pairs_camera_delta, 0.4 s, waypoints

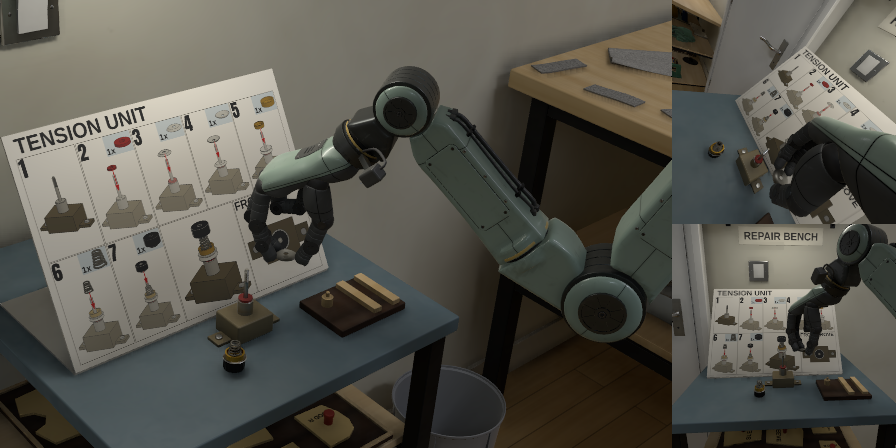R -64 32 1426, -11 86 50, -96 -23 17, 22, tips 19 34 148, 30 75 150, 8 76 150, -13 50 74. Base. Camera 850, 8 -87 -49

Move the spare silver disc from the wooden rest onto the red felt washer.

position x=-48 y=+11 z=-22 rotation rx=+0.6 ry=-0.2 rz=+0.4 grip=-15 thumb thumb_x=+1 thumb_y=+6 thumb_z=-1 index index_x=+0 index_y=-2 index_z=-1 middle middle_x=+0 middle_y=-3 middle_z=-2 ring ring_x=+0 ring_y=+0 ring_z=-2 | base forward=+0 left=+0 turn_left=+0.1
